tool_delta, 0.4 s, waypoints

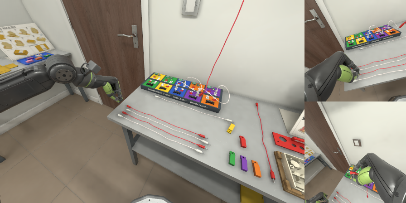R 204 -58 403, -73 65 22, 29 0 96, 1, tips 14 35 124, 16 55 125, 6 45 64, -10 43 57, -21 41 52. L -142 325 379, 36 92 -12, -33 1 -94, 0, tips 14 -38 124, 19 -49 125, 6 -44 69, -10 -41 61, -22 -40 55. Base. Head 6 42. Camera 468, 0 67 74, 100 0 0

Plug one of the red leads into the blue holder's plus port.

R501502503500500500499t502509498i501492497m500500500r500500500l500501499 L498499500500500500500t501497499i500499500m500500500r500500500l501500500 B568584379
